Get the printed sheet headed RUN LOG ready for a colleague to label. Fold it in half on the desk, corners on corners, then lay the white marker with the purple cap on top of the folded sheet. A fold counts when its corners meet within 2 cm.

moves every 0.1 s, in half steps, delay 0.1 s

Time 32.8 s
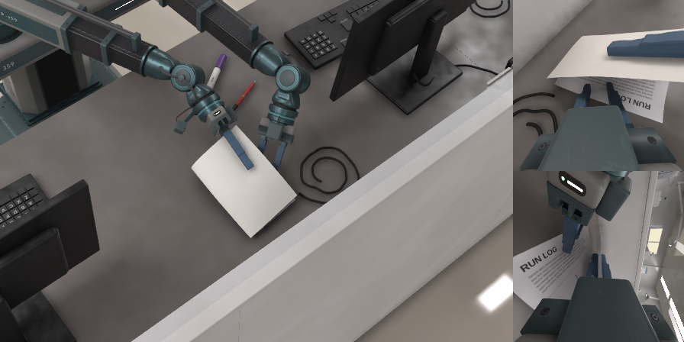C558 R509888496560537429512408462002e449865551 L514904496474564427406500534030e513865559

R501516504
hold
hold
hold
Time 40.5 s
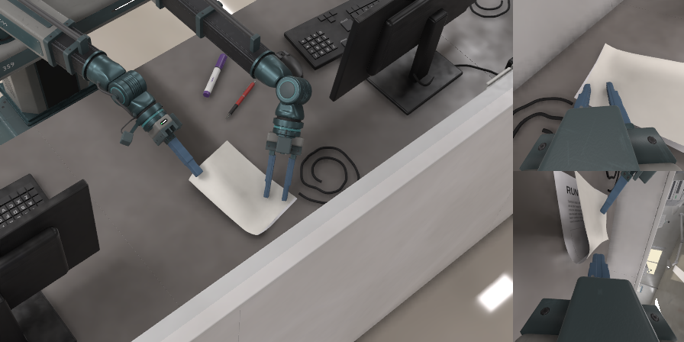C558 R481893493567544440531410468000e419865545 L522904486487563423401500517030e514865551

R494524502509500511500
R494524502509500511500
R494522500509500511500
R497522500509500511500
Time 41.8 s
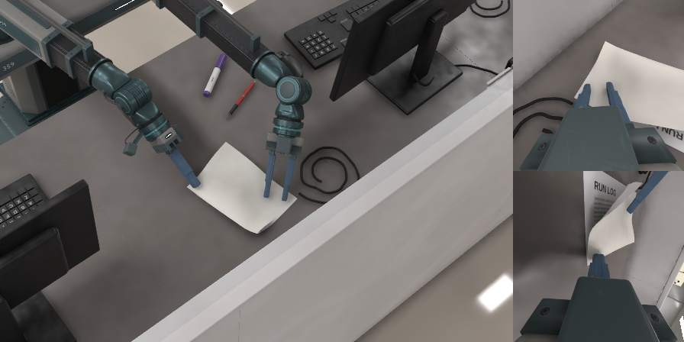C558 R479903493560560447542420457000e422865540 L522904486487563423401500517030e514865551

R492458518497504476500
R493462522506506471500 L500498500
R494468524513506470500 L500490500496500501500
R493472522516504470500 L500478503489500502500
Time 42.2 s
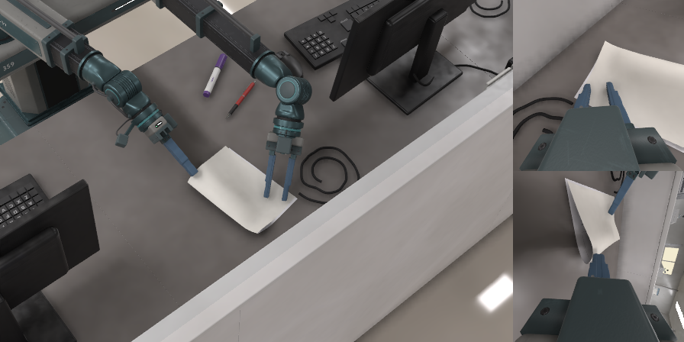C558 R478894497569547445522414454000e415864546 L523904486487562423401500517030e514864552

R491474521519502470500 L506466516483494502500
R493478517520502472500 L512458532479488503500
R496482514523500475500 L512460545481486503500
R499486508524498479500 L511468552484488500500
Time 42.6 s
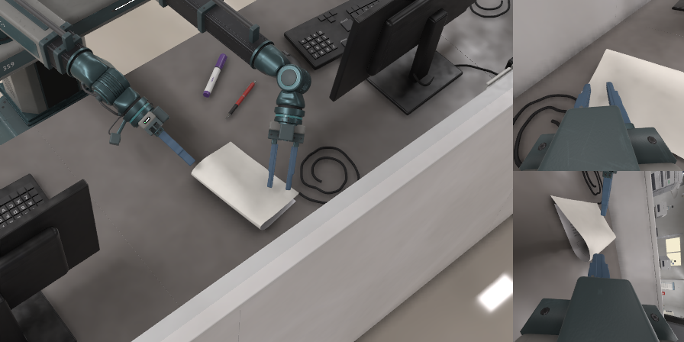C558 R476890501578540451503420440000e409864547 L525897492492551414400500510030e512864562

R498492504515498487500 L505476554487490501500
L498480555490492501500
L492486558494494500500
R500496500 L485492558497496500500
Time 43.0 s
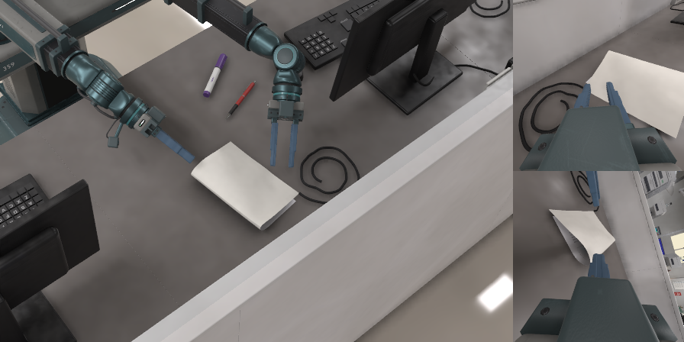C558 R476889501580538455499424435000e407865546 L525893502497545411400500504030e509865573

L478494557500496500500
L477496549
L484496530
hold
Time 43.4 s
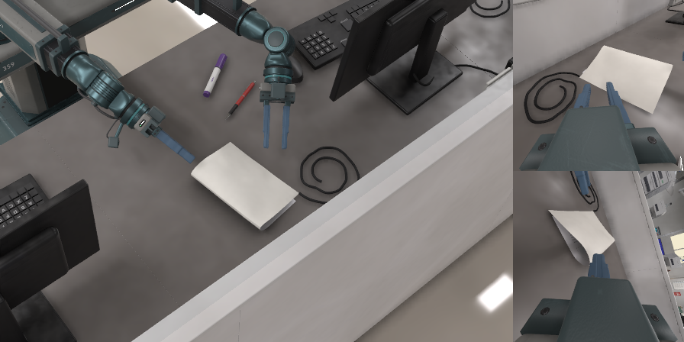C558 R477889501580538454499424435000e407865546 L521893514499544410400500502030e503865585

L498498501
hold
hold
hold
R525496534509488495500 L466480519493502501500
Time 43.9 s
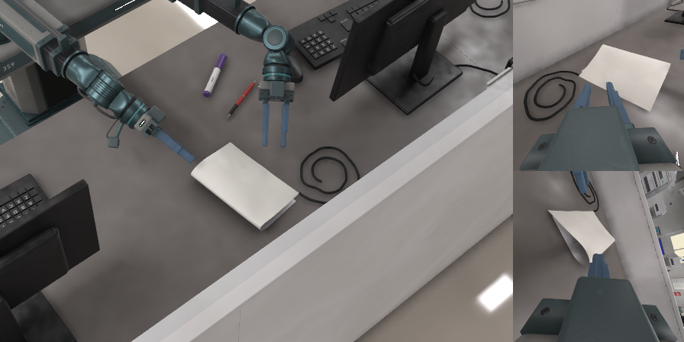C558 R477889501580538454499424435000e407865546 L521893514499544410400500502030e503865585

R551494567516476491500 L435464541484506500500
R555492579519472491500 L428464560484504500500
R550494579520470493500 L441474570490500501500
R543494574520470493500 L462484581494494500500
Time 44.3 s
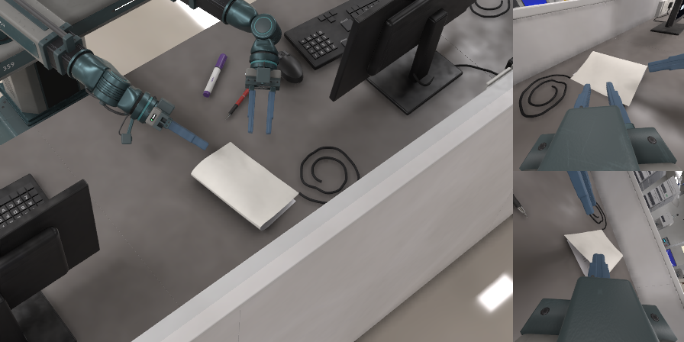C558 R487889514589538473507432427000e412864546 L509887524496536407400500504030e490864599

R538496571520470496540 L484490588497490500500
R532496567521470497540 L515496585498486501500
R528496566520470499540 L544500578500482500500
R525498568520468501540 L560502572502480499500
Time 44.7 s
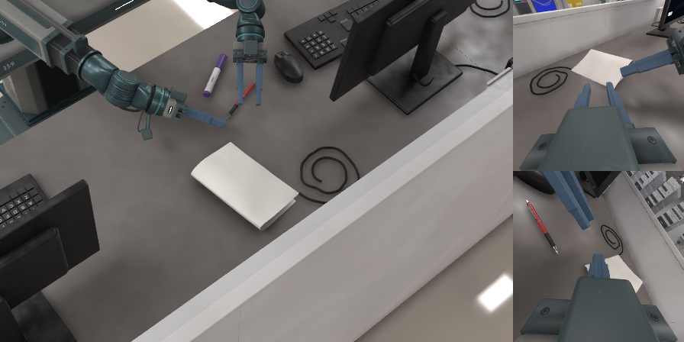C558 R495888530593537500522444420000e418864545 L509886543505534406400499495030e485864615

R523498570521468503540 L565504568503480500500
R519498571520470504531 L568504566503480500500
R516500571518470506500 L566506567503480500500
R511500567519470507500 L564506571504478502500
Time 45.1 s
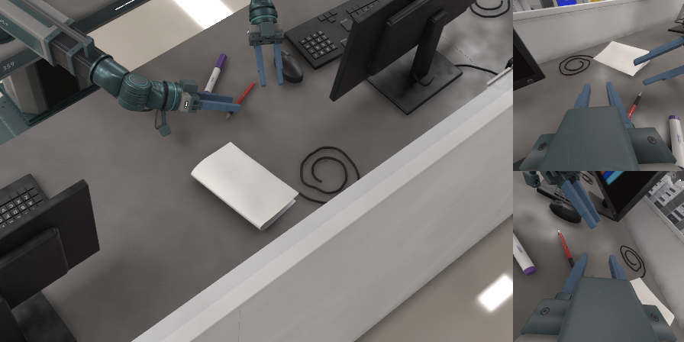C558 R500888545589538527543457420050e425864543 L524887558519536409402500480030e490864626

R503500561518470508500 L560508572504478502500
R493502556516468510500 L557510575506476500500
R485502547515468511500 L554510575507476502500
R479502540515468514500 L554512578507476502500
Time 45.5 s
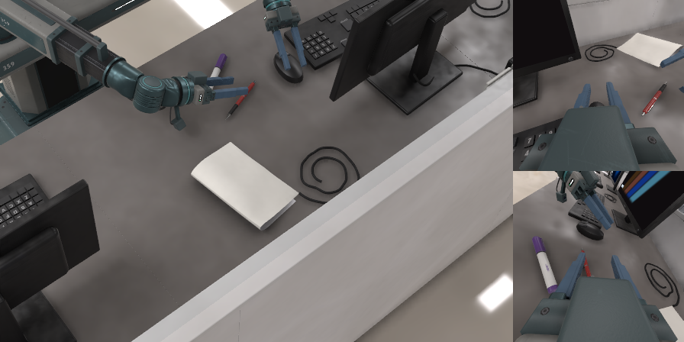C558 R501889557579539548560469427050e431864541 L536889572532539414406500465030e492864633

R472504535513470515500 L551514577508474503500
R469506532510470515500 L548516580508474503500
R468506530507468515500 L543514577507476505500
R468508530506468516500 L525508547505484503500
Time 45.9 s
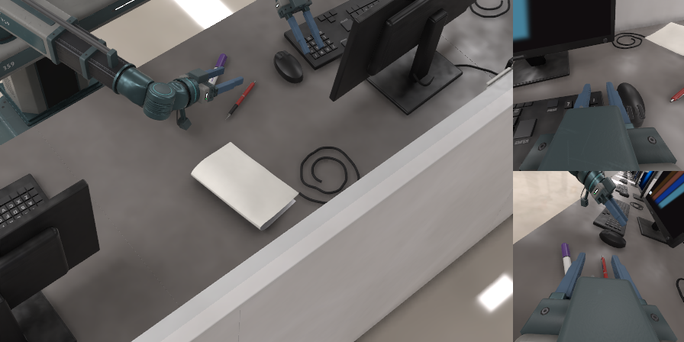C558 R495890566558541571581485443050e439864535 L549893591547545425415500447030e495864643

R467510529504468517500
R465512527502468517500
R466512525499470517500
R476506515501482510500
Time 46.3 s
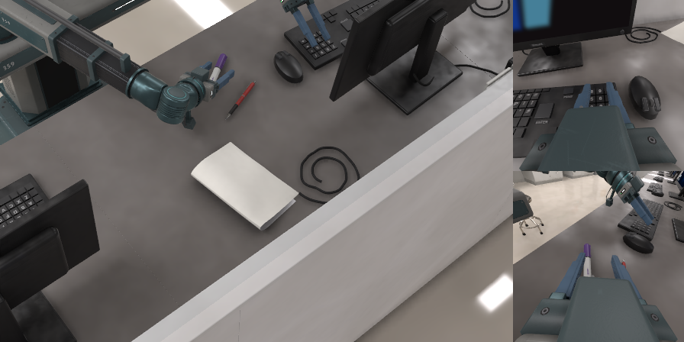C558 R488893572536545582592496461050e445864534 L551894595551547428418500443030e495864644

R491500505
R498498501500498500500
hold
hold
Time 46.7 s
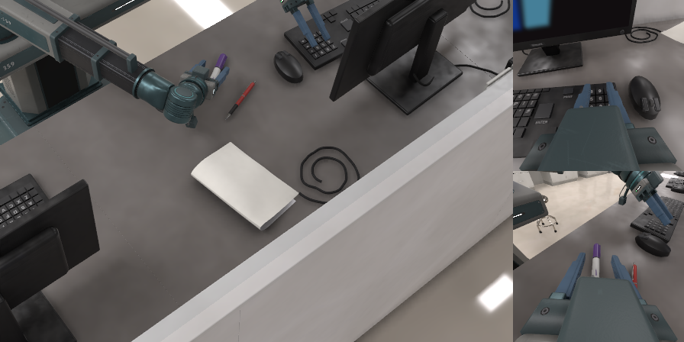C558 R486894574527547584595500470050e448864534 L551894595551547428418500442030e495864644

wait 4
R498512513494498502500
R497526521485496505500
R499532517483498504500
R499532508483498504500
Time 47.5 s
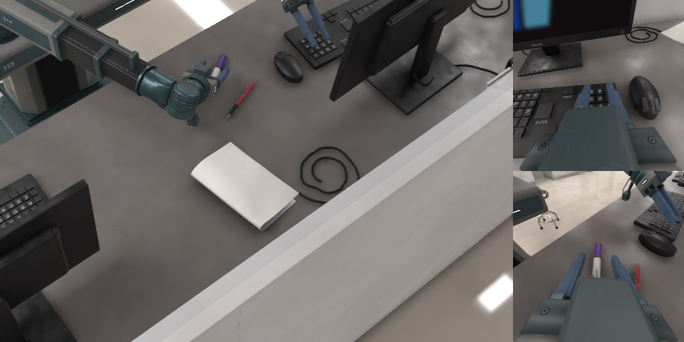C558 R486898577524553581596500471050e449864539 L551894595551547428418500443030e495864644

R497528503484498506500
R497522500487500503500
R497512500
R497502500497500500500
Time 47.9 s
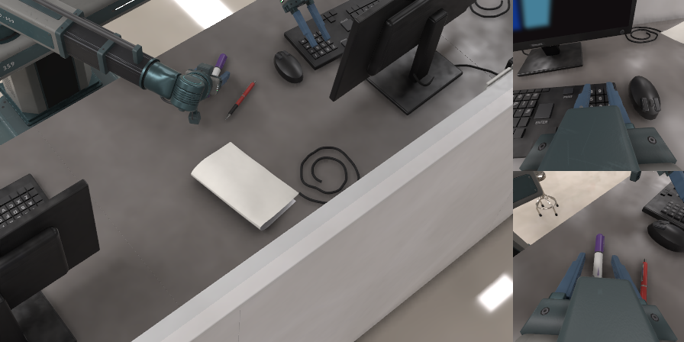C558 R486904577522562575596500472050e450864542 L551894595551547428418500443030e495864644

hold
R498498501500500500460
R498498501500500500460
R498498501500500500460
hold
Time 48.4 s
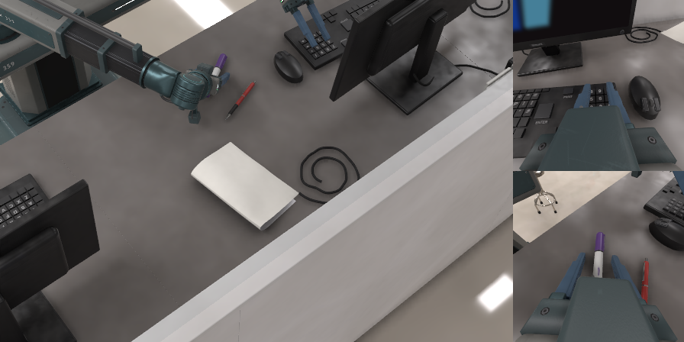C558 R486904577522563575596500472050e450864542 L551894595551547428418500443030e495864644

hold
R499498498500500500463
hold
hold
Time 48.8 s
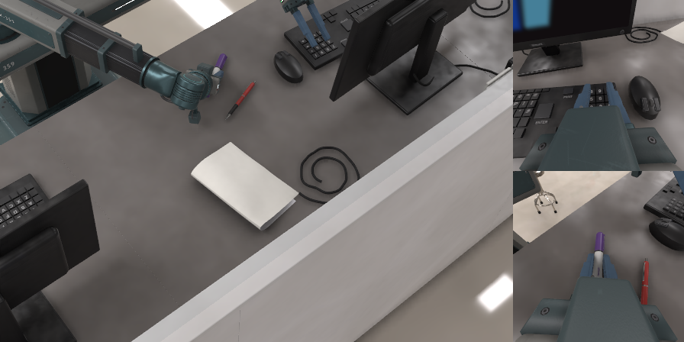C558 R486904577522563575596500472016e450864542 L551894595551547428418500443030e495864644

hold
hold
hold
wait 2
R497474497515500495500
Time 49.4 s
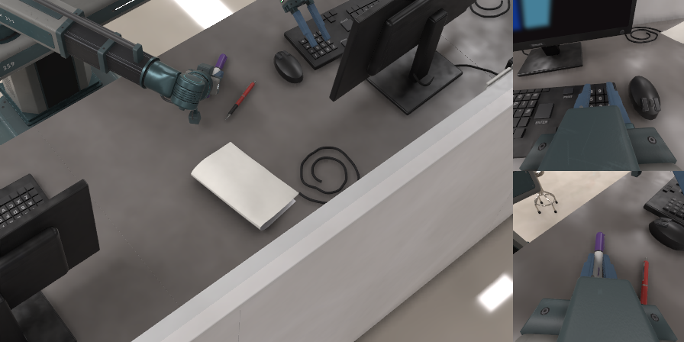C558 R486904577522563575596500472015e450864542 L551894595551547428418500443030e495864644

R499448490527502492500
R502440466531504489500 L497498500
R508442442529508491500
R513452420523514493500
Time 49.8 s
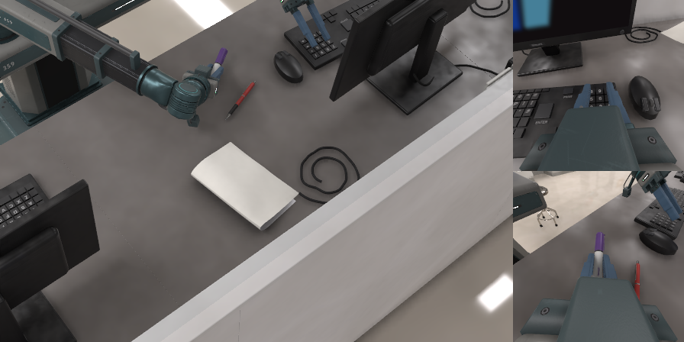C558 R487894572527547584595500469015e448864530 L551894595551547428418500443030e495864644

R515464405516518494500
R517472401510522494500
R517480401507524496500
R516486399506522498500
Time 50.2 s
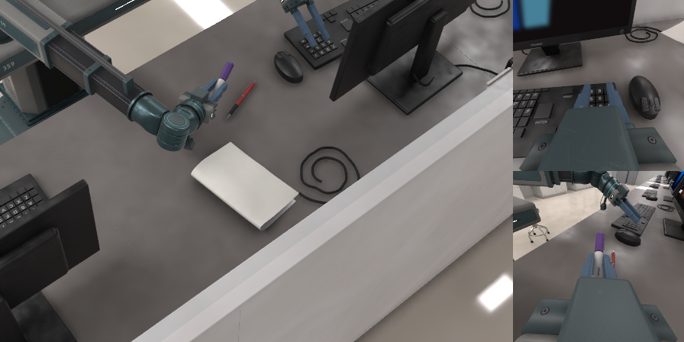C558 R491887551541536584590500456015e445864512 L551894595551547428418500443030e495864644

R514488398503522497500
R510490399503522497500
R507492398502522499500
R510494399500522497500
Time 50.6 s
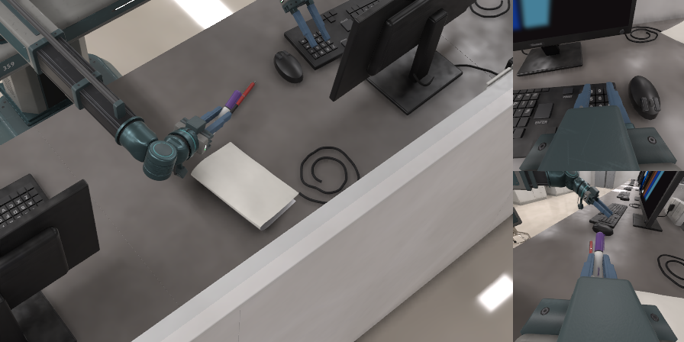C558 R494885527555533577581500441015e441864495 L551894595551547428418500443030e495864644

R514494403500520497500 L498496501
R524494415502518499500
R531496426500514500500
R534502439498512501500
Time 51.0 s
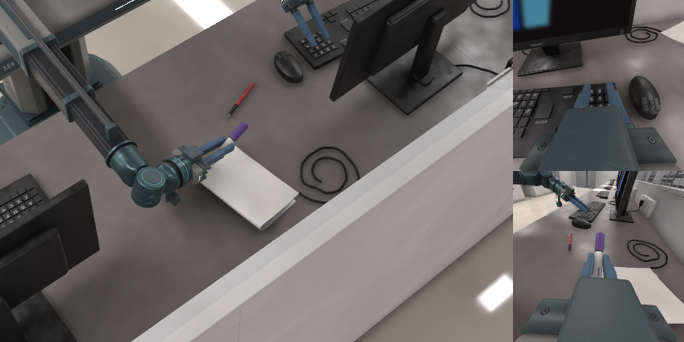C558 R497885509565532569573500431015e440864485 L551894595551547428418500443030e495864644

R536508453497508503500
R532510464495506504500
R526512472495504504500
R514506485497502503500
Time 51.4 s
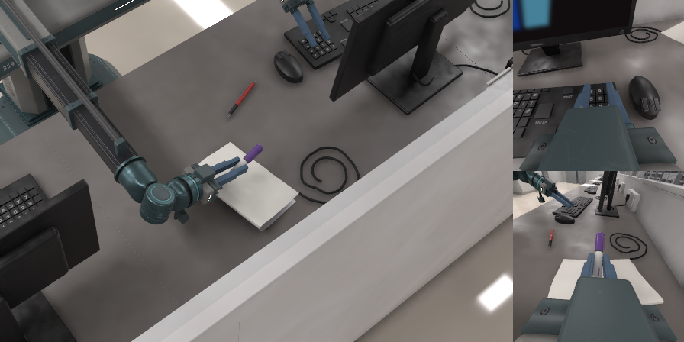C558 R506887496569535563568500426015e447864475 L551894595551547428418500443030e495864644

R502500496498502501500
hold
hold
hold
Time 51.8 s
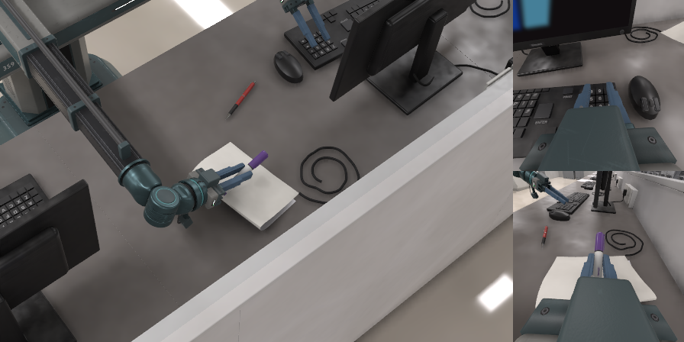C558 R507888495569537562567500426015e447864475 L551894595551547428418500443030e495864644

hold
R498508501495500504500
R500520500491500508500
R499526498491500511500
R496526498491500511500
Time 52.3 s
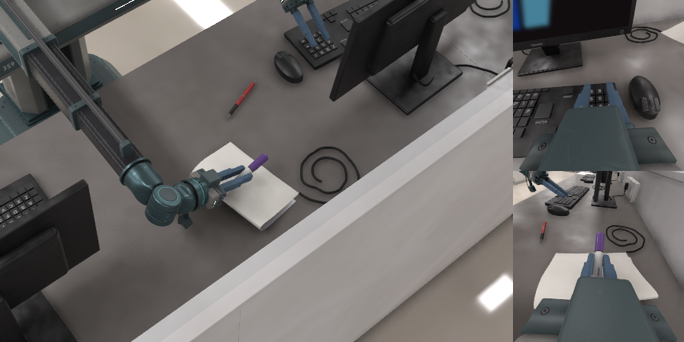C558 R507892495567543560567500426015e449864476 L551894595551547428418500443030e495864644

R495526497491500511500
R495526494491500511500
R496524493491500511500
R496524493489500509500
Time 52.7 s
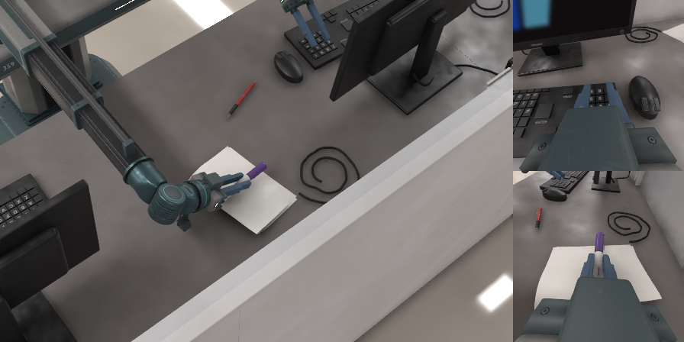C558 R507898494563553557567500426015e450864477 L551894595551547428418500443030e495864644

R495524494489500509500
R496520495492500509500
R497510497495500507500
R497502500
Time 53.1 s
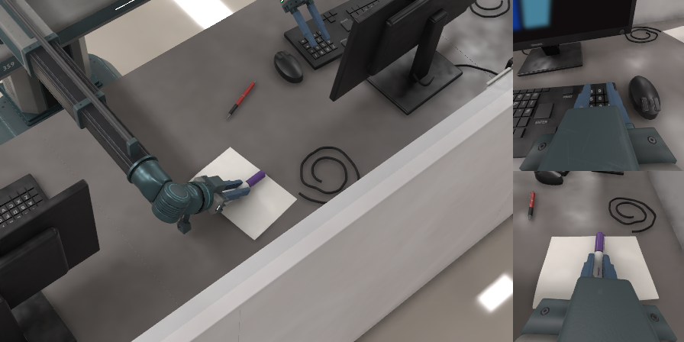C558 R506902492559560553567500426015e452864477 L551894595551547428418500443030e495864644

hold
R498496501
hold
hold
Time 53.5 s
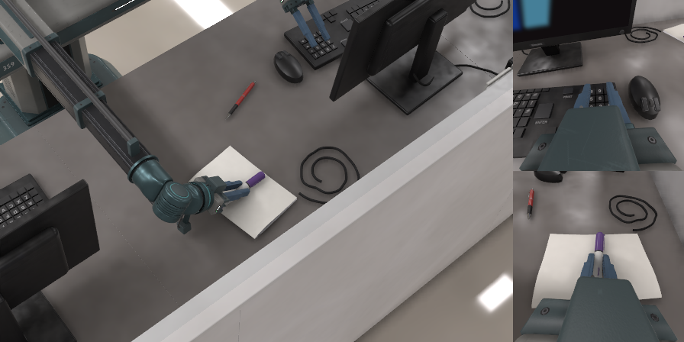C558 R506903492559560553567500426015e452864477 L551894595551547428418500443030e495864644

hold
hold
R498496501500500500530
hold
